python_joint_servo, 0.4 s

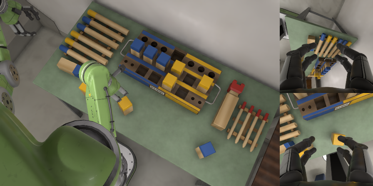R joints -39 -46 70 81 129 119 -74, 355 -30 193, 22 -5 -97, -32 -95 -2, 60, tips 18 -38 147, 18 38 146, -18 38 146, -18 -38 147. L joints 48 -13 56 68 146 145 -79, 414 424 229, 24 -28 -93, 93 33 14, 52, tips 19 34 146, 18 -34 146, -18 -34 146, -18 34 146. Torso joints 845. Base. Camera 110 -306 1199, 26 17 -95, 50 -87 -2
right.servo_j([-0.689, -0.809, 1.227, 1.410, 2.251, 2.084, -1.299])
right.gripper.move(0.060)
right.move_thumb(0.018, -0.038, 0.147)
right.move_index(0.018, 0.038, 0.146)
right.move_middle(-0.018, 0.038, 0.146)
right.move_ring(-0.018, -0.038, 0.147)
left.servo_j([0.830, -0.225, 0.976, 1.179, 2.540, 2.535, -1.375])
left.gripper.move(0.052)
left.move_thumb(0.019, 0.034, 0.146)
left.move_index(0.018, -0.034, 0.146)
left.move_middle(-0.018, -0.034, 0.146)
left.move_ring(-0.018, 0.034, 0.146)
torso.move(0.845)
base.move(0.000, 0.000, 0.000)

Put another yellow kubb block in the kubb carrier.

right.servo_j([-0.447, -0.850, 1.270, 1.365, 2.346, 2.216, -1.478])
right.gripper.move(0.061)
right.move_index(0.018, 0.039, 0.147)
right.move_middle(-0.018, 0.039, 0.147)
left.servo_j([0.829, -0.224, 0.977, 1.178, 2.539, 2.535, -1.374])
left.move_index(0.018, -0.035, 0.147)
left.move_middle(-0.018, -0.035, 0.147)
